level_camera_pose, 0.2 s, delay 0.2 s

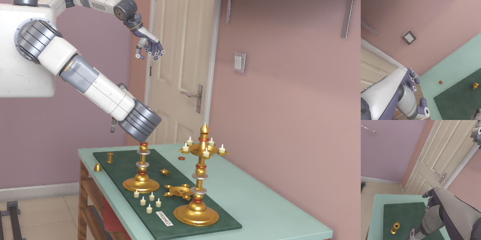R -209 445 1683, -13 92 37, 23 -33 91, 72, tips 15 -12 123, 15 105 124, 7 43 74, -10 40 66, -21 39 59. L -110 206 1782, 0 100 0, -91 0 -41, 24, tips 16 -20 107, 16 -74 107, 6 -43 74, -10 -40 66, -22 -40 59. Base. Camera 1440, 2 24 97, 100 -8 0
R448611671487592537523467591072t500500500i500500500m500500500r500500500l500500500 L472552696500600500409500459024t500500500i500500500m500500500r500500500l500500500 B500500500

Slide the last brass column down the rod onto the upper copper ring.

R443617668467591523540491591072i500500501
